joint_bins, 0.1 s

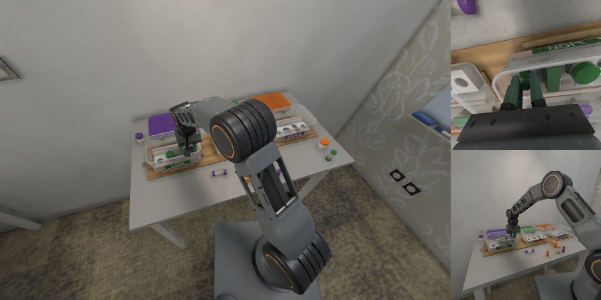R joints -35 37 87 0 56 20, 480 297 68, 0 0 -100, -27 96 0, 17. Torso joints 479. Base. Head -2 52. Camera 15 164 642, 61 -2 -79, -3 -100 0

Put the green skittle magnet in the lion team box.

128 128 129 128 127 128 33 128 128 128 128 128 128
